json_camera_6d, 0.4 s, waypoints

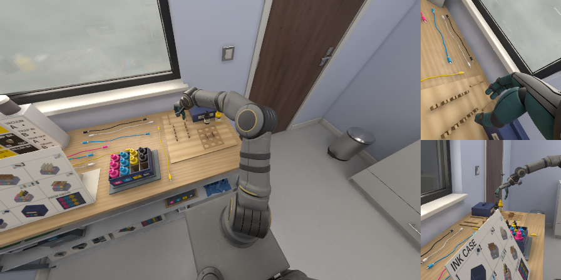R -163 -136 775, -5 56 83, -65 -65 39, 38, tips 13 13 105, 20 64 106, 5 65 105. Base. Camera 711, 0 -63 -78
{"arm": {"position": [-0.163, -0.136, 0.775], "rotation": [-0.754, 0.521, -0.399, -0.655, -0.646, 0.393], "gripper": 0.038, "thumb": [0.013, 0.013, 0.105], "index": [0.020, 0.064, 0.106], "middle": [0.005, 0.065, 0.105]}, "base": [0.000, 0.000, 0.000]}

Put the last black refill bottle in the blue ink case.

{"arm": {"position": [-0.046, -0.217, 0.860], "rotation": [-0.894, 0.351, -0.280, -0.445, -0.772, 0.453], "gripper": 0.038, "thumb": [0.013, 0.013, 0.105], "index": [0.020, 0.064, 0.106], "middle": [0.005, 0.065, 0.105]}, "base": [0.000, 0.000, 0.000]}
